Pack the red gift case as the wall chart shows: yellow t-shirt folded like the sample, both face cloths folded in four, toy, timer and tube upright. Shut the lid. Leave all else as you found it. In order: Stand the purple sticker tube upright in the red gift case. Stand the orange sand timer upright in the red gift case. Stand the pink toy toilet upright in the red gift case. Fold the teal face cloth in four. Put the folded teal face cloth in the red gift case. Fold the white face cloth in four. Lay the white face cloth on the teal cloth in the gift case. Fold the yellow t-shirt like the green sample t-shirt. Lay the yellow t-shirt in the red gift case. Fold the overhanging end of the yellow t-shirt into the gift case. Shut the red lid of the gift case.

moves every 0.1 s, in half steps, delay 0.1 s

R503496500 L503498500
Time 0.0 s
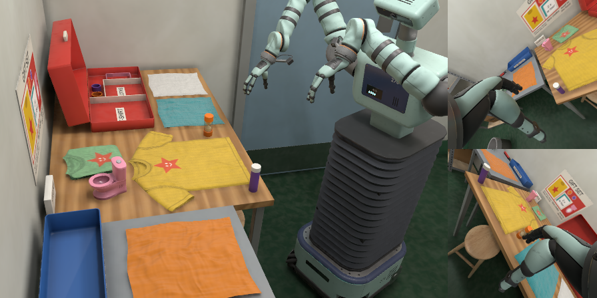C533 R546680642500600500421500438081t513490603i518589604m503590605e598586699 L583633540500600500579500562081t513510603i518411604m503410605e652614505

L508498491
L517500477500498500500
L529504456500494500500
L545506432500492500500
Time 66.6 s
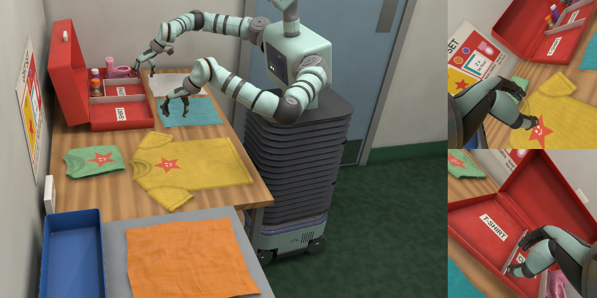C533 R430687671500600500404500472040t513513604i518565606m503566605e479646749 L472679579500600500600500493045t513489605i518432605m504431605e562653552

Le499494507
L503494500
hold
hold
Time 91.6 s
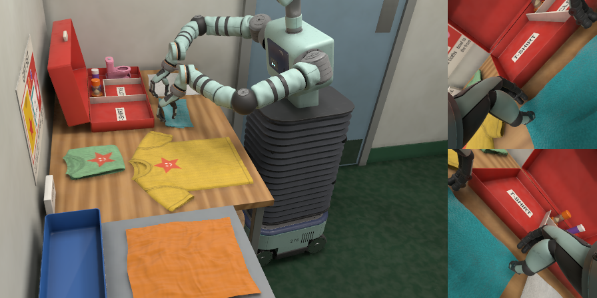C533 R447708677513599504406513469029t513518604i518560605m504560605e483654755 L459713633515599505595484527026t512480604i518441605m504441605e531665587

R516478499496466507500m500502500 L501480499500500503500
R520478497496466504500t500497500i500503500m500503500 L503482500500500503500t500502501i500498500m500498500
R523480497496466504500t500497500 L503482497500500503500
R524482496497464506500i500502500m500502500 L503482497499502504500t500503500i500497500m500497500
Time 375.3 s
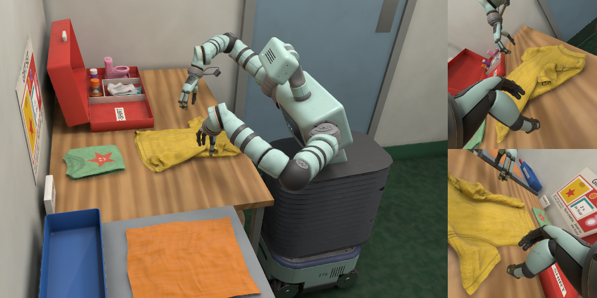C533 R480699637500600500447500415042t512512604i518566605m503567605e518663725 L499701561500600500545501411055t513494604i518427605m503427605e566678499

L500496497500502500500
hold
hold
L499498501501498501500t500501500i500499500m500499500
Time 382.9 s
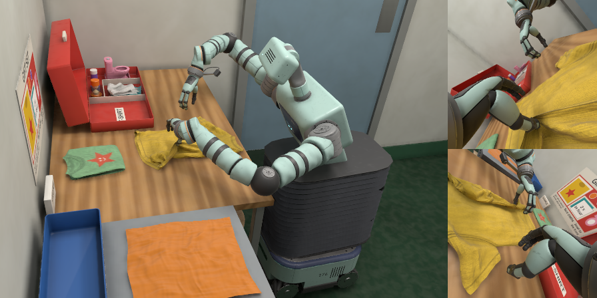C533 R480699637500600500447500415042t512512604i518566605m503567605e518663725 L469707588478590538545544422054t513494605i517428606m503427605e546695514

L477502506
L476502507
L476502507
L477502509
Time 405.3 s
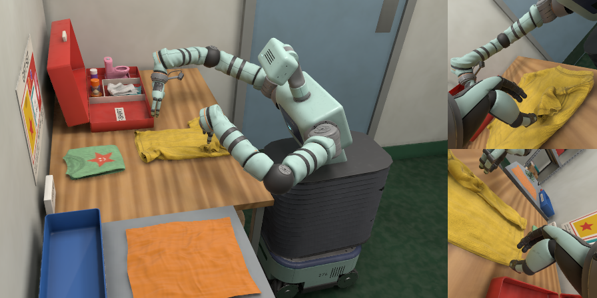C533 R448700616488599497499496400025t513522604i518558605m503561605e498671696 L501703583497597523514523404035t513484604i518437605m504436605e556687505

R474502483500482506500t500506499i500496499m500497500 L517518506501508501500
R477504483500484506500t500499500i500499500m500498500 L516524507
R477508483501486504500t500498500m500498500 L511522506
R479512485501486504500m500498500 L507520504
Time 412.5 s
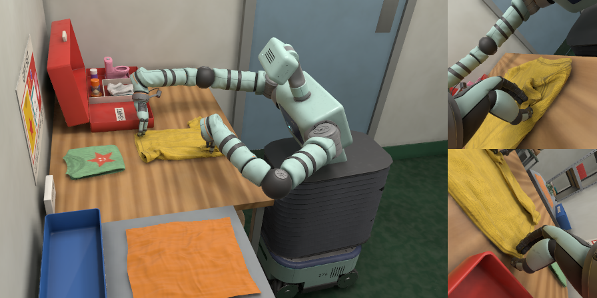C533 R435718608482598495528500404015t513527604i518552605m504556605e494684674 L504716584498599512511513401013t514470602i517447604m504443604e555691505

Rt500505498i500497499m500497499 Li500504500m500503500
Rt501511497i499493498m500495499 L501496499t500496499i500504499m500503499
Rt501511497i499492498 Lt500496499i500504499m500504499
Rm500497499 L503496500t500496499i500503499
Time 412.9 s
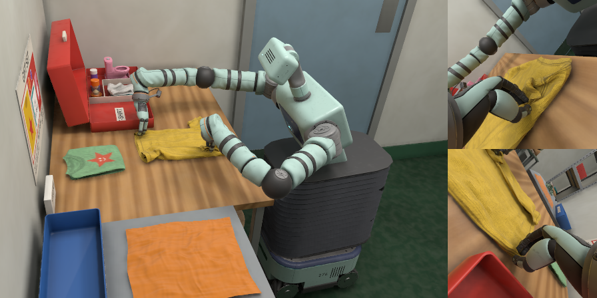C533 R435718608482598495528500404002t514534602i517547603m504551604e494684674 L504716584498599512511513401005t514465601i518451603m504446604e555691505

Rt500505498i500496499m500498499 Lm500503500
Rt500506498m500498499 L503496500i500502500
Ri500495499m500498500 Lt500497500i500503500m500502500
hold
Rm500499500 Lt500496499i500504499m500502500
Rt501506498i500494498m500498500 L503498500t500495499i500505499m500502500
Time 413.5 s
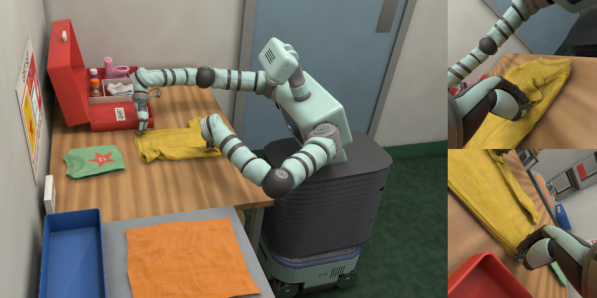C533 R435718608482598495528500404000t513536602i518547604m504548604e494684674 L504716583498599512511513401000t514464602i518452604m504450604e556691505

Lm500502500
L501496499t500495498
Rt501507498i499493498 Lt500494498i499506498m500502500
Rm500499500 Lm500502500
hold
Ri500492497m500498499 Lt501494498i500507498m500502500
Rt501508497 Lt501493498
Lm500502499
L503494503i499508497m500502499
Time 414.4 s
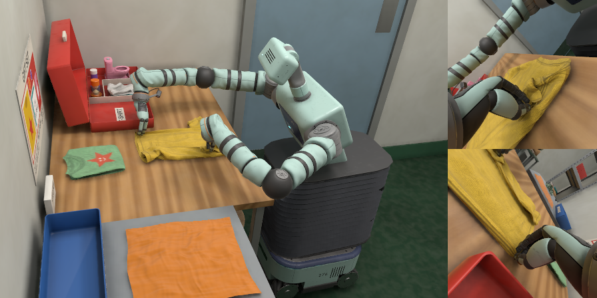C533 R435718608482598495528500404000t513536603i518547605m503547604e494684674 L504716583498599512511513401000t514463603i518452605m504453604e556691505

L503490503t501492497
L500484503497500500500m500502499
L500478506
L499476510497500500500t501492497
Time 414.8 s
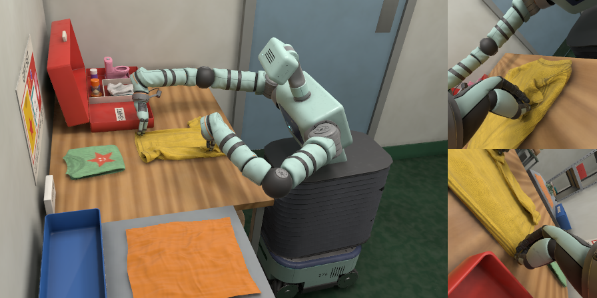C533 R435718608482598495528500404000t513536603i518547605m503547604e494684674 L504714583498599511511511401000t513463603i517452605m503453604e555689506

L497476511497500500500
L496476516496498499500
L496478521494498500500
L494482525493498501500
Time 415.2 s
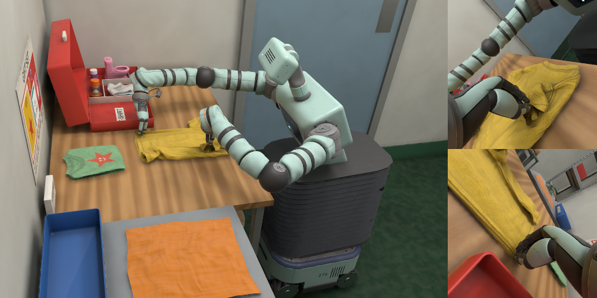C533 R435718608482598495528500404000t513536603i518547605m503547604e494684674 L503709586499600508512509401000t513463603i517452605m503453604e551685509

L493488527493496499500
L493496527493496499500
L492502528494496500500
L492504526494496500500
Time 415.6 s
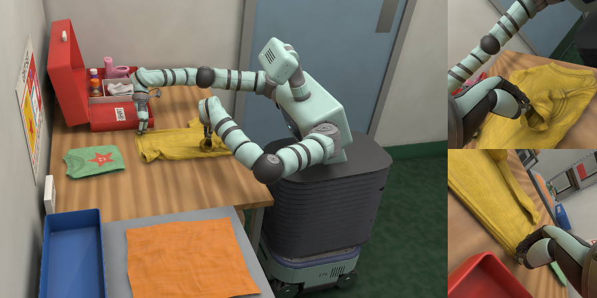C533 R435718608482598495528500404000t513536603i518547605m503547604e494684674 L501708592500600503514503401000t513463603i517452605m503453604e546682514

L493506524494496500500
L494508520494496500500
L496510518492496500500
L496514516492496500500
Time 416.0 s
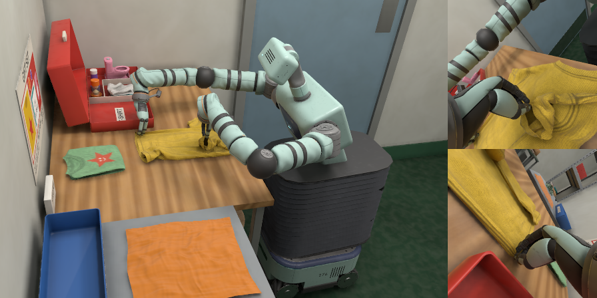C533 R435718608482598495528500404000t513536603i518547605m503547604e494684674 L499710597500600498517498401000t513463603i517452605m503453604e543681518

L496514513494496500500
L499510510496498499500
L500506506
hold
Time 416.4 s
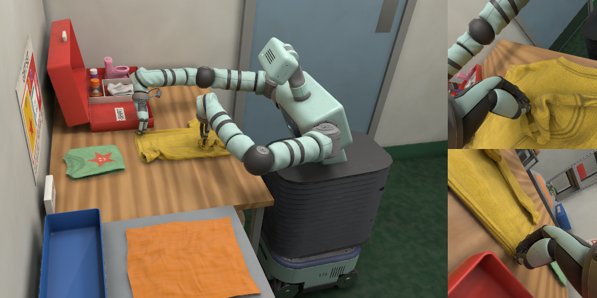C533 R435718608482598495528500404000t513536603i518547605m503547604e494684674 L498713599501600493519493402000t513463603i517452605m503453604e541681521

hold
hold
L501498501500498500500
L503500503500496500500
L501502504500494500500
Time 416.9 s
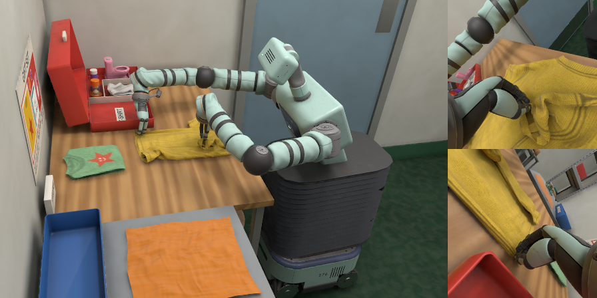C533 R435718608482598495528500404000t513536603i518547605m503547604e494684674 L498714600501600494520493402000t513463603i517452605m503453604e541682521

L500504506500492500500
L500502506t500496498i500506498m500501500
L501498504500498500500t500504501i500501500m500498501
Lt500509501i500497500m500495501
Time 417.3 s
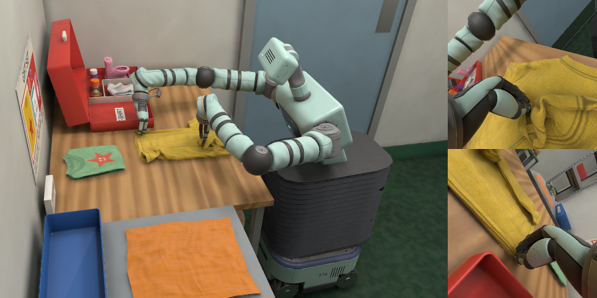C533 R435718608482598495528500404000t513536603i518547605m503547604e494684674 L497715601502600494524493403000t513464603i518452605m503453604e541682521

L503496503t500510501i500496500m500495501
Lt500507501
Lt500505501i500497501m500497501
L503496500500496500500i500497500m500497500
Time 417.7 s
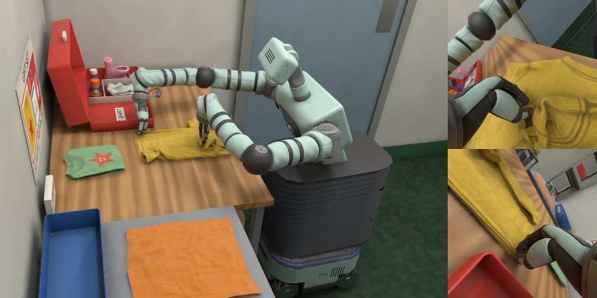C533 R435718608482598495528500404000t513536603i518547605m503547604e494684674 L497715601502600494524493403012t513473604i518449605m503448605e541681522

L501494499501492501500t500503500i500497500m500497500
L501484499501488501500
L503472500501484501500t500502500i500498500m500498500
L503466497504482501500t500502500i500498500m500498500
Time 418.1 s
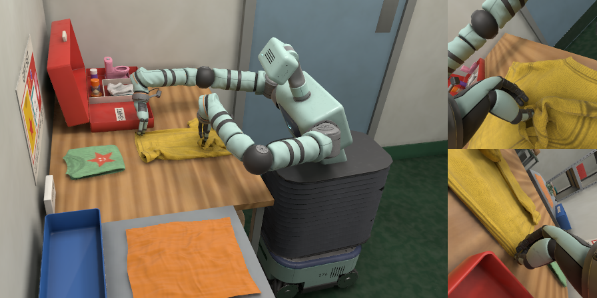C533 R435718608482598495528500404000t513536603i518547605m503547604e494684674 L497713601502600494531494405018t513476604i518445605m503445605e542679521

L503466497504480501500t500503500i500497500m500497500
L504470496503476503500t500503500i500497500m500497500
L506476491503472503500t500503500
L507480487503470500500t500503500i500497500m500497500
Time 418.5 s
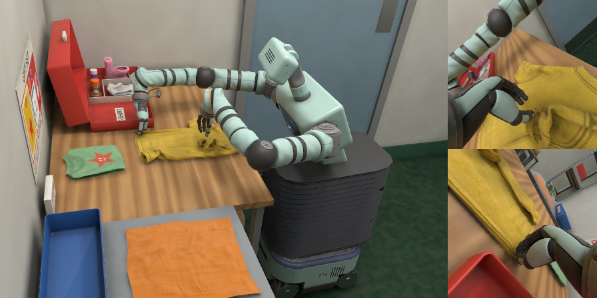C533 R435718608482598495528500404000t513536603i518547605m503547604e494684674 L498707600501600497547497412024t513479604i518442605m503442605e545674518

L507480484501470501500t500503500e518478484
L508484480501470501500t500504500i500497500m500497500e520476486
L508486477501472501500
L506488483501480501500i500498500m500498500
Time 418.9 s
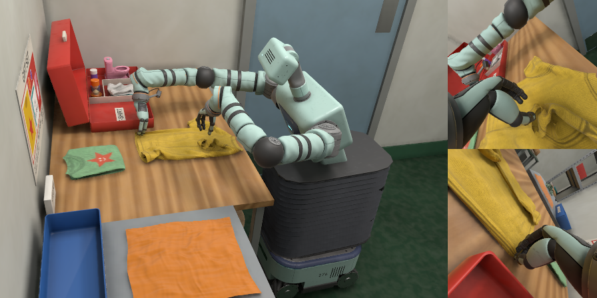C533 R435718608482598494528500404000t513536603i518547605m503547604e494684674 L499703596500600499566499425030t513482604i518439605m503439605e549668514

L504492490501488501500
L504496496i500499500
hold
hold
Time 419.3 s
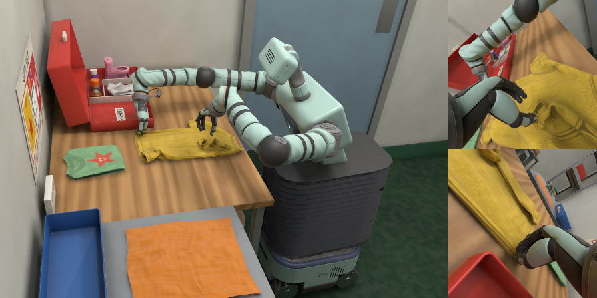C533 R435718608482598495528500404000t513536603i518547605m503547604e494684674 L499702594500600500572500431033t513483604i518438605m503438605e551668513

L503500497501502501500
L504504490503504503500
L504508482504510504500t500495500i500502500m500502500
L506512477507514507500t500498500
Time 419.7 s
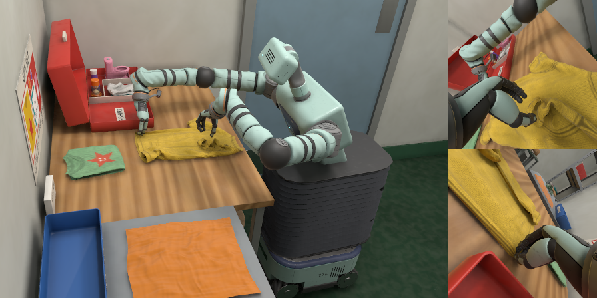C533 R435718608482598494528500404000t513536603i518547605m503547604e494684674 L500704592498600502569503428032t513483604i518438605m503438605e553670510

L507516476509516508500t500497500m500501500
L507516479510518507500t501494499i500504500m500503500
L506516486509518506500t501500500i500499500m500501500
L503518491506514506500t500496499i500503499m500502499
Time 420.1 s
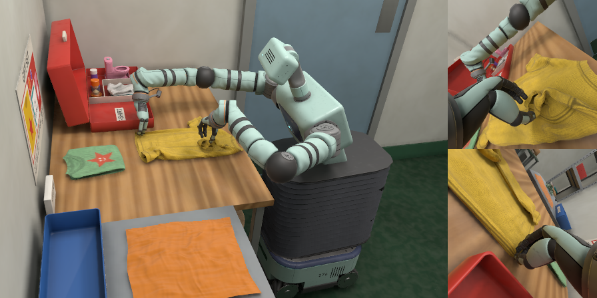C533 R435718608482598495528500404000t513536603i518547605m503547604e494684674 L500708588493599510559512420025t513478604i518441605m503441605e558678505

L503516497503508503500t499502500i500501500m500501500
L503516500i500501500
L501516501t500502501
L501516501
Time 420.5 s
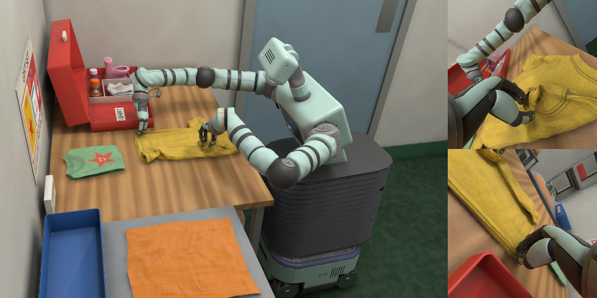C533 R435718608482598495528500404000t513536603i518547605m503547604e494684674 L500712587492599511556514418025t513479604i518442605m503442605e558681504

L501514501
L503512500
L503510500
L501506501
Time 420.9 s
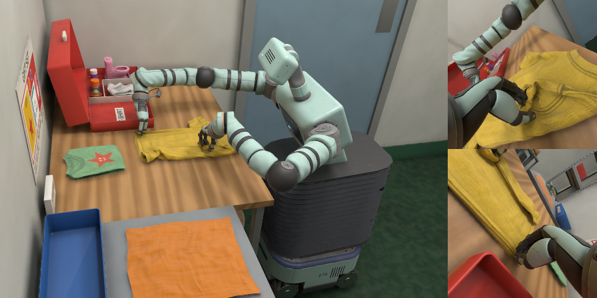C533 R435718608482598495528500404000t513536603i518547605m503547604e494684674 L501716587492599511556514418026t513480605i518442605m503442605e558683503

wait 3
Lt500498499
Lt500493499i500503500m500502500
Lt501488497i500506499m500504499
Lt501487496i500507498
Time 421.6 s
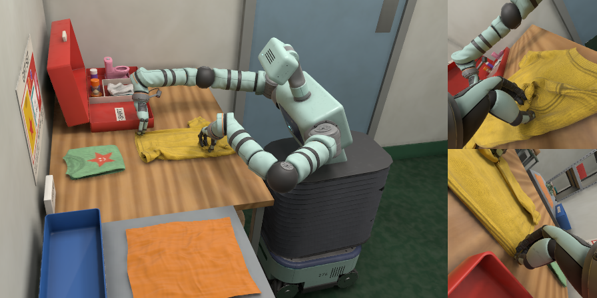C533 R435718608482598495528500404000t513536603i518547605m503547604e494684674 L500716587492599511556514418021t513476604i518443605m503443605e558683503

Lt501489497i500507498m500504499
Lm500503499
hold
L503496500t500498500i500502500m500503500
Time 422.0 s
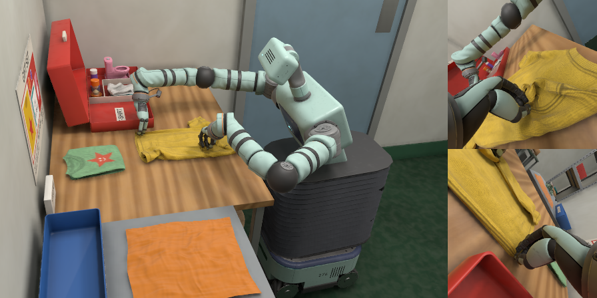C533 R435718608482598495528500404000t513536603i518547605m503547604e494684674 L500716587492599511556514418003t514464601i518450603m503447604e558683503

Lt500498500
L501496501t500498500i500502500
Lt500497499i500503499m500502499
Lt500497499i500504499m500502499
hold
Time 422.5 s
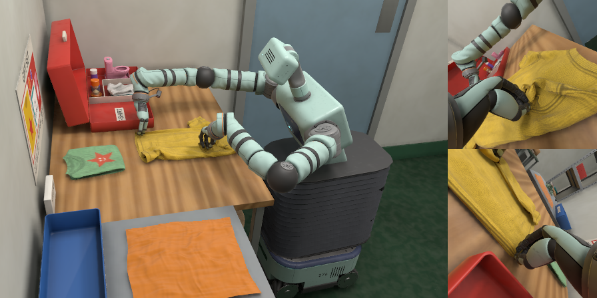C533 R435718608482598495528500404000t513536603i518547605m503547604e494684674 L500716587492599511556514418000t514463601i518452604m503451603e558683503

Lt500497499
Lt500496499m500501500
hold
Li499504499
L503496500t500496499i499505499m500501501
hold
Lt501495498m500502500
Lt501494498i500506498
L501496501
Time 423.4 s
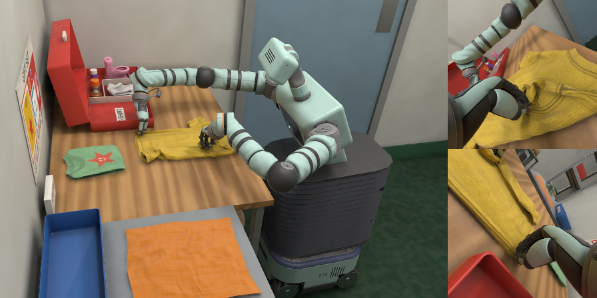C533 R435718608482598495528500404000t513536603i518547605m503547604e494684674 L500716587492599511556514418000t513463602i517452604m503453604e558683503

L501494501m500501500
L503490503500502500500
L503482506499504499500t501494498
L503478506496506499500m500501500
L503476508496506499500
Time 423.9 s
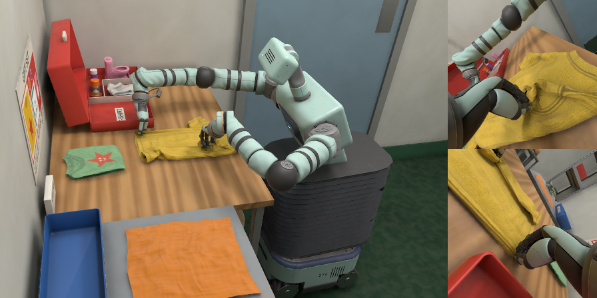C533 R435718608482598495528500404000t513536603i518547605m503547604e494684674 L501713588493599510554513417000t513462602i518451604m503454604e557681504

L504476513497506497500i500507498
L504478516497508497500t501493498
L503480517496512499500
L503480523494516497500i499507498m500501500
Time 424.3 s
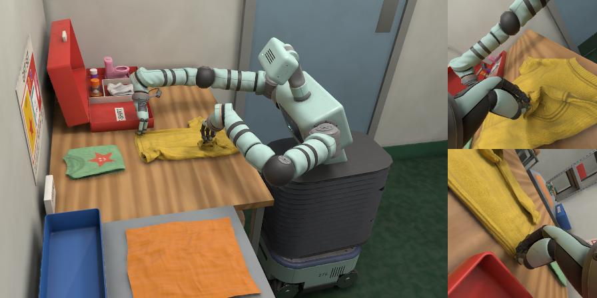C533 R435718608482598495528500404000t513536603i518547605m503547604e494684674 L501709590495600508549509413000t513462602i518452605m503455604e554679507

L503480528494516497500t501493497i499508497
L504488530493516499500m500502499
L503492528491516497500i499509497
L503498528493514496500
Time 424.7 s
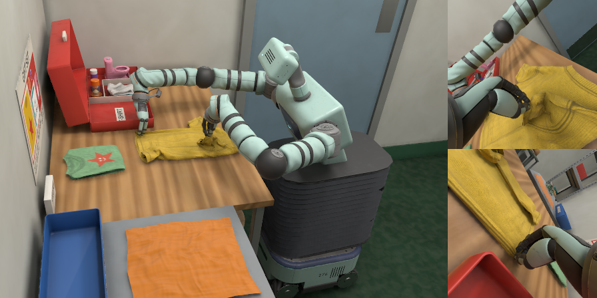C533 R435718608482598495528500404000t513536603i518547605m503547604e494684674 L501706596498600503538504408000t513462602i518452605m503456603e548677513

L502502530493514499500
L502504530493514499500
L502506527491512497500t501492497
L503508523491512497500
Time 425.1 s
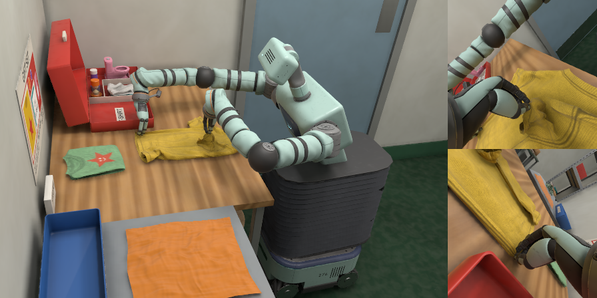C533 R435718608482598495528500404000t513536603i518547605m503547604e494684674 L501707601500600498529498404000t513462603i518452605m503456603e544676518

L502508521493510499500
L502512518493510499500
L501514516493510499500
L500514514494508500500
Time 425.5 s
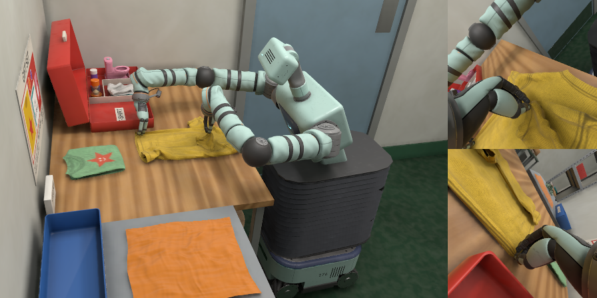C533 R435718608482598495528500404000t513536603i518547605m503547604e494684674 L502711606502600491520491402000t513462603i518452605m503456603e539676525

L501514513494508500500
L503512508494506500500
L501508504
L501502501497502500500
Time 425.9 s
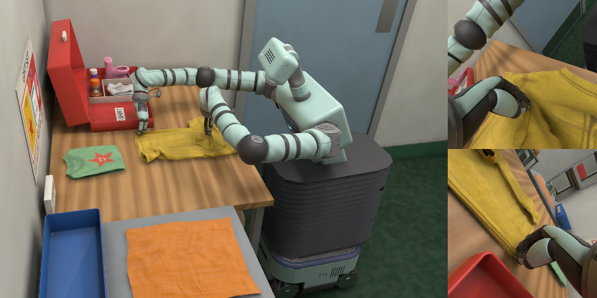C533 R435718608482598495528500404000t513536603i518547605m503547604e494684674 L501714608502599487515487402000t513462603i518452605m503456603e537677528

hold
hold
L503498500
L503500500
